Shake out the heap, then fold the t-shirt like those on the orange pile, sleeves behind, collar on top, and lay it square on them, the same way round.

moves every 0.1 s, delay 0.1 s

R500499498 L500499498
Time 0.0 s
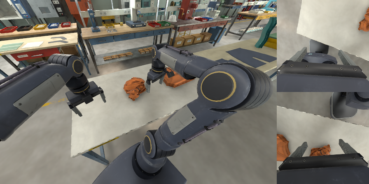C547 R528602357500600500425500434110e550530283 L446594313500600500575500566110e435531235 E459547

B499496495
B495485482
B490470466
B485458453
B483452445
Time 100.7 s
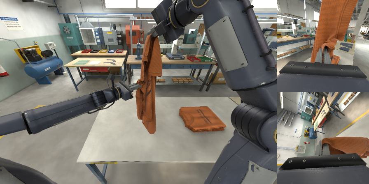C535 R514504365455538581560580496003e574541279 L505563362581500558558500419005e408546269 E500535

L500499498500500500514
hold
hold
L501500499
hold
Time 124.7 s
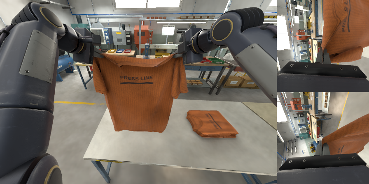C535 R544524363477547585512588454003e583537250 L458524363522547585488588454003e468533247 E500535

B510515559
B511517566
B511519571
B512520576
B512520576
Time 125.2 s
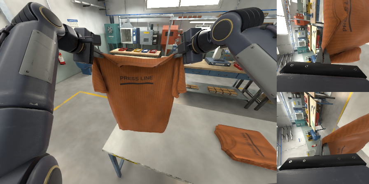C535 R544525363477547585512588454003e584537248 L458524363522547585488588454003e468533247 E500535

L500499498 B512520579
B512520578
B512520579
B512520576
B511518571
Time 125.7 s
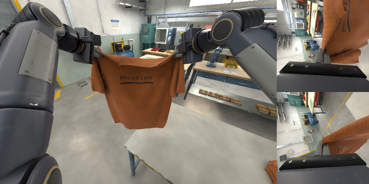C535 R544525363477547585512588454003e583537251 L459524363522547585488588454003e467533246 E500535

B510517566
B510516560
B509514554
B507511546
B506509537
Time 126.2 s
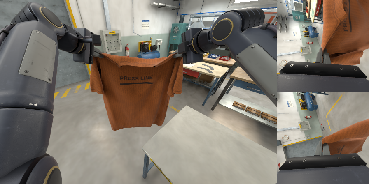C535 R544524363478547585512588454003e583537251 L459524363522547585488588454003e467533246 E500535

B505507529
B503505520
B502503510
hold
hold
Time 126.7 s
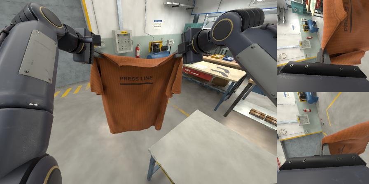C535 R544524363478547585512588454003e583537251 L459524363522547585488588454003e467533246 E500535

hold
hold
hold
hold
hold
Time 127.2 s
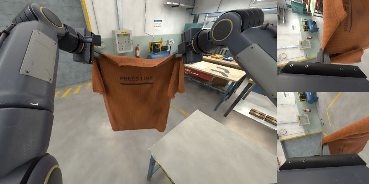C535 R544525363477547585512588454003e583537251 L459524363522547585488588454003e467533247 E500535

hold
hold
hold
hold
hold
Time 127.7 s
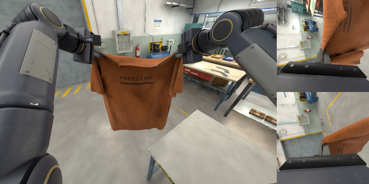C535 R544525363477547585512588454003e583537251 L459524363522547585488588454003e467533247 E500535

hold
hold
hold
hold
hold
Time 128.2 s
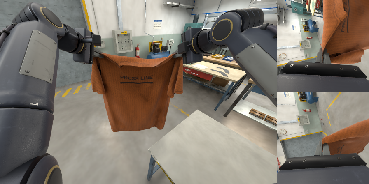C535 R544525363477547585512588454003e583537251 L459524363522547585488588454003e467533247 E500535

hold
hold
hold
hold
hold
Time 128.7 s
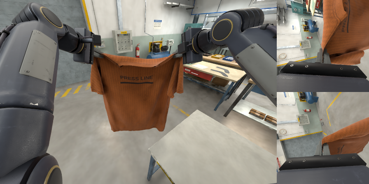C535 R544525363477547585512588454003e583537251 L459524363522547585488588454003e467533247 E500535

hold
hold
hold
hold
hold
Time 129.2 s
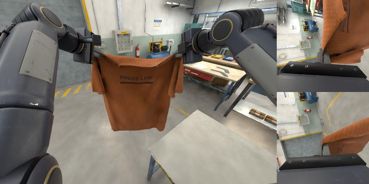C535 R544525363477547585512588454003e583537251 L459524363522547585488588454003e467533247 E500535

hold
hold
hold
hold
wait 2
Le493499497
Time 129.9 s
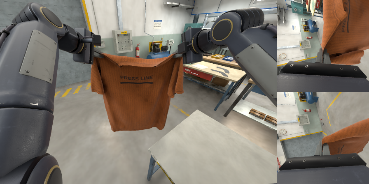C535 R544525363477547585512588454003e583537251 L459524363522547585488588454003e467533247 E500535

Le482497493
Le475497492
Le473497493
Le473498495
Le473499496
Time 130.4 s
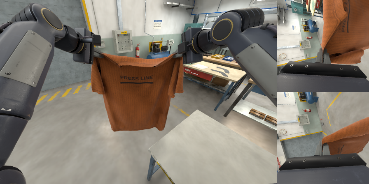C535 R544524363477547585512588454003e583537251 L459524363522547585488588454003e457532244 E500535

Le474500498
Le474501499
Le474502501
Le475502502
Le476503504
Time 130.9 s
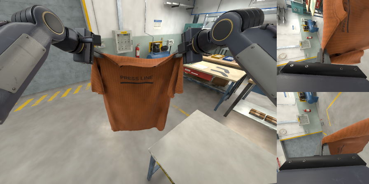C535 R544524363477547585512588454003e583537251 L459524363522547585488588454003e443532243 E500535

Le476504505
Le478504506
Le481504506
Le485504505
Le489503504
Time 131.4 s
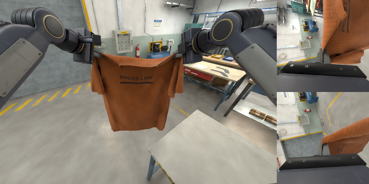C535 R544524363477547585512588454003e583537251 L459524363522547585488588454003e431534245 E500535

Le491502504
hold
Le495502503
R503502501 L504502498
R507507506499499500500 L508508499499498500500
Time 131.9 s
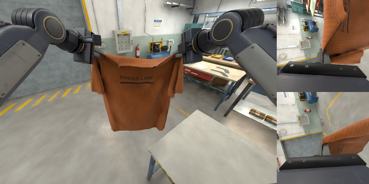C535 R544525363477547585512588454003e583537251 L458524363522547585488588454003e426535247 E500535

R513515511498497499500 L517515499498497500500
R519522516498496499500 L523522499498495500500
R521525519498495499500 L526525499498495500500
R522526519498495499500 L526526499497495500500
R521526518498496499500 L525526499497495500500
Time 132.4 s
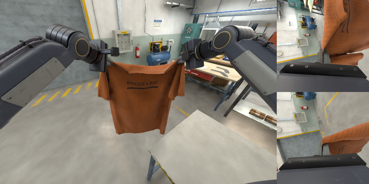C535 R553535372473551582517586452003e585539255 L469535363515550585491586450003e428535248 E500535

R520527517498496499500 L524527499498494500500
R520528518498496499500 L524528499498494500500
R520528517498496499500 L523528499497495500500
R519529516497495499500 L523529498497495500500
R518529516497495499500 L522529498497494500500
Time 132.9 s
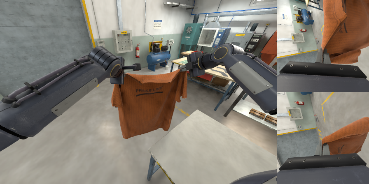C535 R563550382468554578521584450003e592543263 L482549364507554584496584446003e438532248 E500535

R518529515498496499500 L522530498497494500500
R518530514498496498500 L521531498497495500500
R517531513498495498500 L520532497497495500500
R516533513497495499500 L519533497497494500500e534501501
R516533511497496499500 L518533497497494500500e534502501
